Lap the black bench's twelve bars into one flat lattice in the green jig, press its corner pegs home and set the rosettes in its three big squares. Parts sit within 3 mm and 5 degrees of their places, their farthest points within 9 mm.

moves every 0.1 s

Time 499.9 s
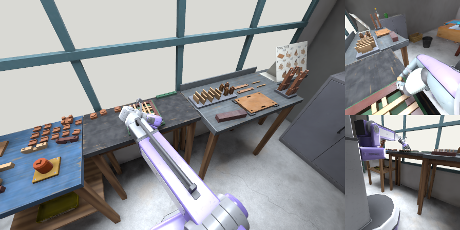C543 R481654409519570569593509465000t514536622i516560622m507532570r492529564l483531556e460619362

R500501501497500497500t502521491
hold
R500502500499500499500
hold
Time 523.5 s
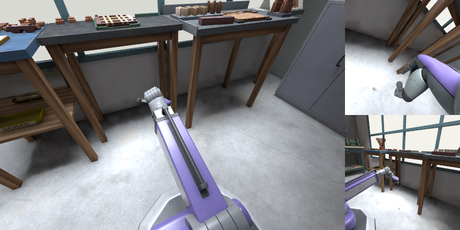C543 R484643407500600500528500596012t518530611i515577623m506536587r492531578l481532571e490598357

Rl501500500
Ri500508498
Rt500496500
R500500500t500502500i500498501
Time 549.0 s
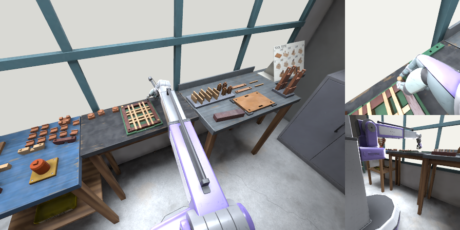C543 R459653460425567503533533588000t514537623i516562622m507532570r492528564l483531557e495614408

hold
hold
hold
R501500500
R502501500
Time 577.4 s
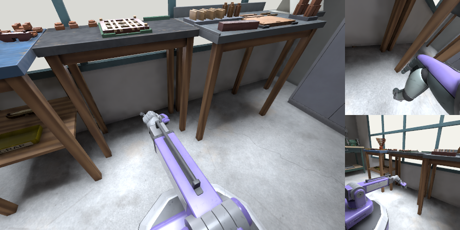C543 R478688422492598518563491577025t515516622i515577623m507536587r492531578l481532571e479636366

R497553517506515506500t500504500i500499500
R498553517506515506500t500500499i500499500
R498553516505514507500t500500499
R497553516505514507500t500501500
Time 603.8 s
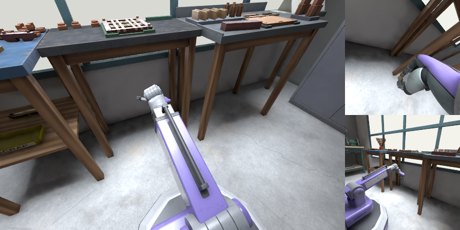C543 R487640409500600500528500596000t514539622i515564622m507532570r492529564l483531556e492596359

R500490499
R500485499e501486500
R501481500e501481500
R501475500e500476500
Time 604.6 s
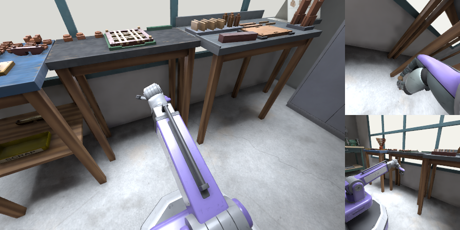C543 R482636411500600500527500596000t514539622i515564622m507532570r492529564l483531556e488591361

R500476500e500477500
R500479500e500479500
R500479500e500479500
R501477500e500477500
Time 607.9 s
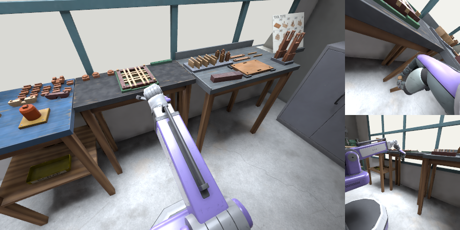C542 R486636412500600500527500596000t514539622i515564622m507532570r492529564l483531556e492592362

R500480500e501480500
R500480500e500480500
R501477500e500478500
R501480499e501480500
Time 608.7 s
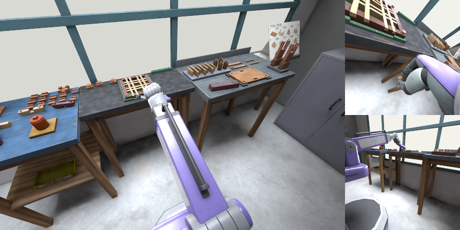C543 R484639408500600500527500596000t514539622i515564622m507532570r492529564l483531556e490595358

R501478500e501478500
R501477500e501477500
R500476499e500477500
R501476499e500477500
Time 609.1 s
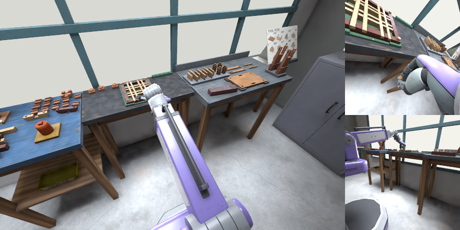C543 R484638406500600500528500596000t514539622i515564622m507532570r492529564l483531556e490594356

R501475500e500476500
R501479500e501479500
R500479500e500479500
R500478500e500478500
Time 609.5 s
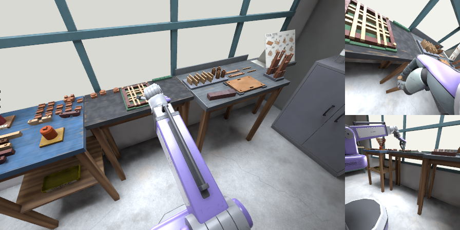C543 R483639412500600500528500596000t514539622i515564622m507532570r492529564l483531556e488594362

R501476500e500477500
R501478499e501479500
R501480499e501480500
R501483500e500483500
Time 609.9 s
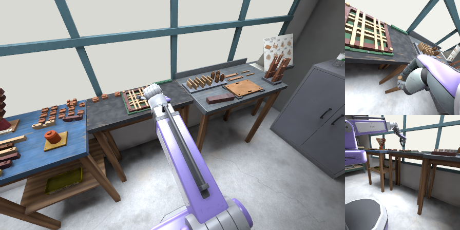C543 R484641410500600500528500596000t514539622i515564622m507532570r492529564l483531556e490597360

R501488500e501488501
R501493500
hold
hold
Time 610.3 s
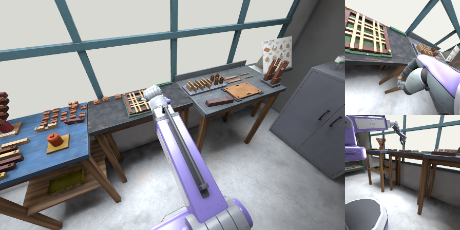C543 R478640407501600500528500596000t514539622i515564622m507532570r492529564l483531556e484596357

hold
hold
R492500503500501505500
R482501507501502510500
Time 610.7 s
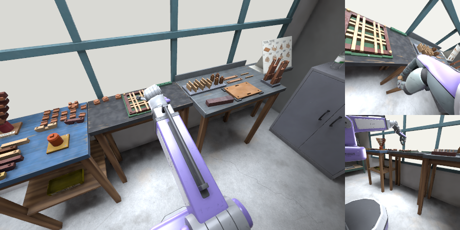C543 R476640408496600500528501596000t514539622i515564622m507532570r492529564l483531556e484596358

R469502512501504517500
R459503516501506522500t503511496i502490498
R452504519501507526500t503513495i502487497
R448505520501507529500t503515494i502485497
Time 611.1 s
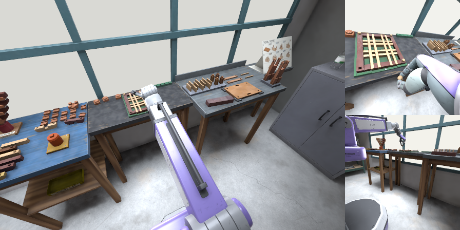C543 R457642415466594503535510593000t514540622i516564622m507532570r492529564l483531556e479598363

R445505521500506530500t503517493i502483496
R444506521499506531500t503519492i503481495
R447508521499506529500t503521490i503480494
R454511518499505526500t504522490
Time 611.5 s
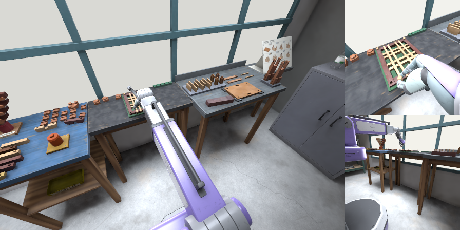C543 R436644423436576505536523590000t514539622i516563622m507532570r492529564l483531556e473605371

R468514513499503519500
R483516507500502511500t504521490
R494511502
Rt503518492i503483495
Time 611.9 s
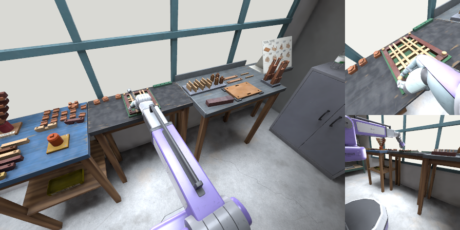C543 R427650426423564507534530589000t514540622i516564622m507532570r492529564l483531556e469613374

Rt502512496i501489498
Rt502509496i501492498
Ri501491498
hold
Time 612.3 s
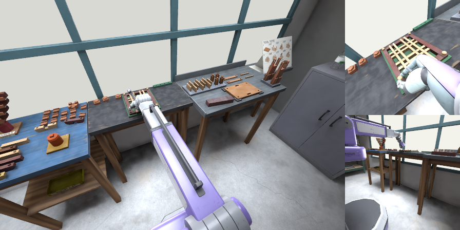C543 R427650426423564507534530589000t514539622i515564623m507532570r492529564l483531556e469613374

hold
R501498499
hold
hold
hold
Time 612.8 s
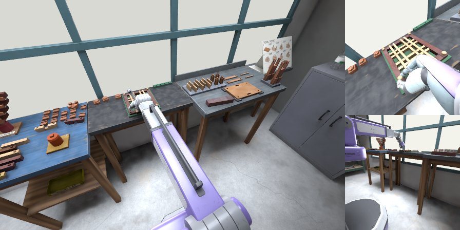C543 R427649426423564507534530589000t514539621i515565622m507532570r492529564l483531556e469613374

R502502500500499498500
R502505499500498496500
R502505499
R501504500499499499500
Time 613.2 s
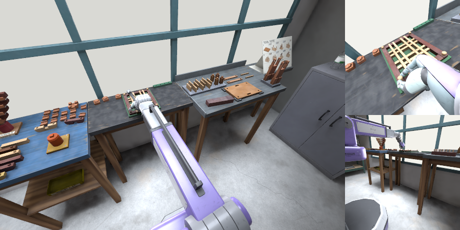C543 R427652426426567506533529590000t514539621i515565622m507532570r492529564l483531556e469614374

R501502500
hold
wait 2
R501500500
R501501500
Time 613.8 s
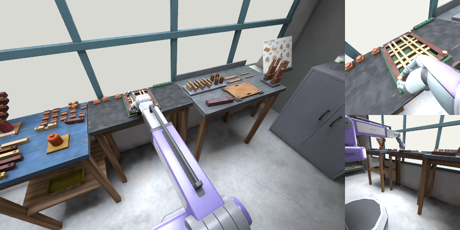C543 R427652426426567505533530590000t514539621i515565622m507532570r492529564l483531556e469614375

R501501500
R501501500
hold
hold
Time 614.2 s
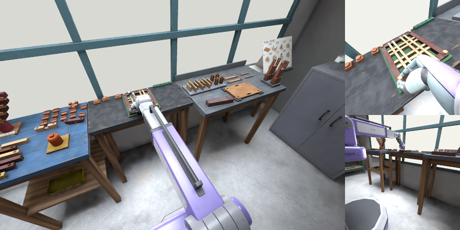C543 R427653426426567505533530590000t514539621i515565622m507532570r492529564l483531556e469615375

R501499499
hold
hold
Rt501509497
R501500500
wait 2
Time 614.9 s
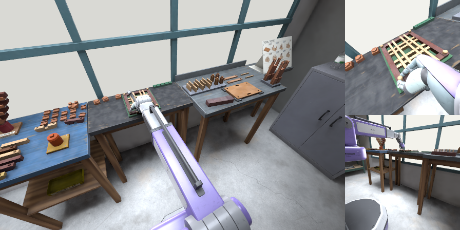C543 R427653426426567505533530590000t514539622i515564622m507532570r492529564l483531556e469615375

hold
R501500499502500499500
R500500498506500498500
R500500497509500497500
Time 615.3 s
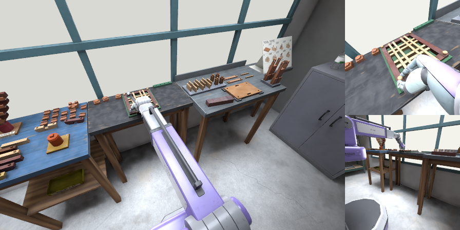C543 R427654426427568509533524591000t514539622i515564622m507532570r492529564l483531556e469616373

R500499496510500497500
R500499497507501498500
hold
hold
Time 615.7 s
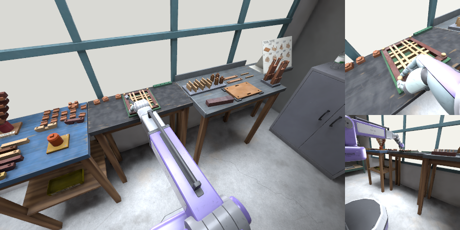C543 R427654425429569515535516592000t514539622i515564622m507532570r492529564l483531556e468618369

hold
R501500499503500499500
R500500498507500497500
R500500497508500497500
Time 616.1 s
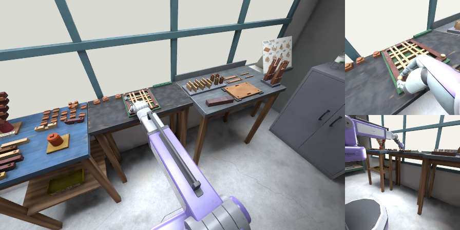C543 R427654425430569519535510593000t514539622i515564622m507532570r492529564l483531556e467619367

R500500497506500498500t501512496i502488498
R500500499503500499500t501514495i502486497
Rt501516494i502484496
R501500500t502518492i503482495
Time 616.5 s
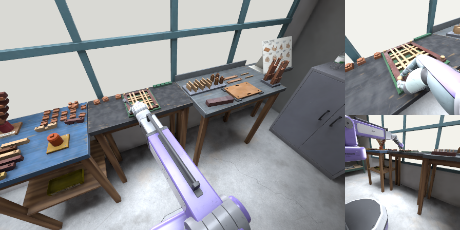C543 R426654425432570521535505594000t514539622i516564622m507532570r492529564l483531556e466620365

Rt502520491i503481495
Rt502521490i503480494
hold
R501501500t503521490
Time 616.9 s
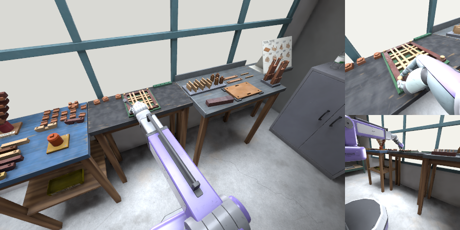C543 R427654425431570521535505594000t514540622i516564622m507532570r492529564l483531556e467620365

hold
hold
hold
R501501500
R501502500
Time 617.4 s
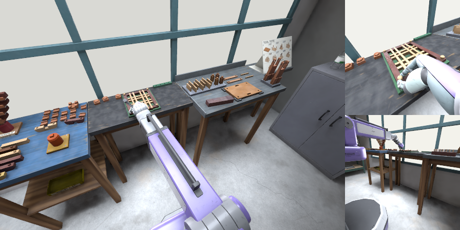C543 R427654425431570522535505594000t514540622i515564622m507532570r492529564l483531556e467620365

hold
R500503500
hold
hold
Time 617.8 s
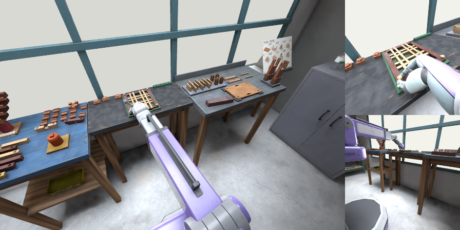C543 R427655425431569522535505594000t515540622i515564622m507532570r492529564l483531556e467621366

R500502500500500500500t501520491i504479494
hold
hold
hold
